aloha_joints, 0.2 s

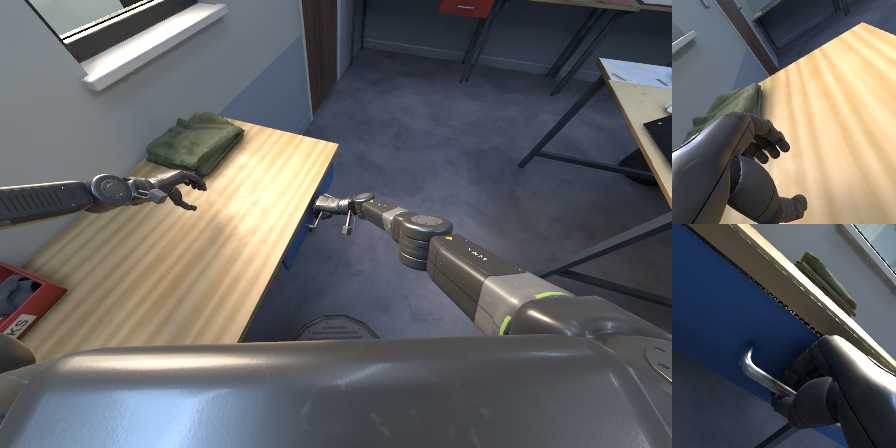R joints 51 -3 -90 15 -16 37 66, 545 54 693, 16 36 -92, 36 85 39, 0, tips 15 41 124, 20 49 125, 5 45 123, -13 47 122, -27 53 109. L joints 109 69 -147 92 125 -3 -20, 495 406 889, 14 -16 -98, -96 20 -17, 52, tips 15 -13 124, 21 -80 125, 4 -80 125, -13 -80 121, -27 -83 109. Torso joints 348. Base. Head -1 58. Camera 65 -2 1424, 52 -1 -85, -3 -100 0
[1.894, 1.197, -2.563, 1.606, 2.177, -0.050, -0.344, 0.54, 0.015, -0.013, 0.124, 0.021, -0.080, 0.125, 0.004, -0.080, 0.125, -0.013, -0.080, 0.121, -0.027, -0.083, 0.109, 0.888, -0.056, -1.566, 0.259, -0.286, 0.644, 1.151, 0.00, 0.015, 0.041, 0.124, 0.020, 0.049, 0.125, 0.005, 0.045, 0.123, -0.013, 0.047, 0.122, -0.027, 0.053, 0.109, 0.348, 0.000, 0.000, 0.000, -0.026, 1.015]

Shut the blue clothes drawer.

[1.878, 1.201, -2.546, 1.602, 2.177, -0.054, -0.350, 0.55, 0.015, -0.013, 0.124, 0.021, -0.080, 0.125, 0.004, -0.080, 0.125, -0.013, -0.081, 0.121, -0.027, -0.083, 0.109, 0.893, -0.041, -1.546, 0.351, -0.351, 0.555, 1.230, 0.00, 0.020, 0.075, 0.106, 0.019, 0.033, 0.116, 0.005, 0.040, 0.120, -0.013, 0.047, 0.122, -0.027, 0.052, 0.108, 0.348, 0.000, 0.000, 0.000, -0.025, 1.014]
